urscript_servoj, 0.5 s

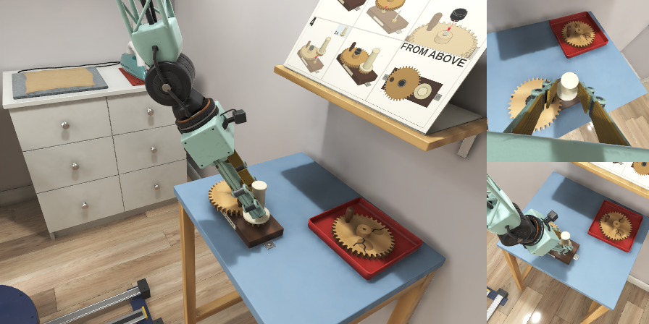R joints 29 52 112 1 -16 0, 817 -431 93, 47 -26 -84, -49 -87 0, 57. Torso joints 224. Camera 448 -948 594, 46 71 -53, 86 -50 6
servoj([0.4994, 0.9073, 1.9468, 0.0171, -0.2778, -0.0017])
rq_move(173)
set_torso([0.224])

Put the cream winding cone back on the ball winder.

servoj([0.4988, 0.7475, 2.0736, 0.0207, -0.2396, -0.0044])
rq_move(131)
